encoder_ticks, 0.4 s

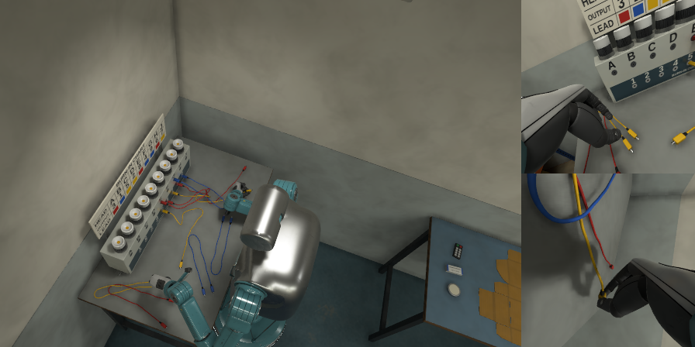R joints -11 9 -3 119 -53 -106 22, 235 -423 44, -58 -50 -64, 66 -75 -1, 0, tips 15 36 124, 16 57 125, 7 43 68. L joints 6 29 -15 135 18 -82 47, 416 186 135, 9 -31 -95, -99 -15 -5, 12, tips 15 -28 124, 15 -66 125, 6 -44 74. Torso joints 349. Base. Camera 76 561 1726, 6 -55 -83, -94 -31 14
1918,2152,2008,3405,1450,841,2301,0,15,36,124,16,57,125,7,43,68,2115,2376,1879,3584,2254,1119,2586,12,15,-28,124,15,-66,125,6,-44,74,349,0,0,2048

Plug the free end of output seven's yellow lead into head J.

1886,2223,1996,3549,1557,941,2093,0,18,61,112,21,32,113,7,43,64,2116,2376,1879,3584,2254,1118,2586,12,15,-28,124,15,-66,126,6,-43,74,348,0,0,2048
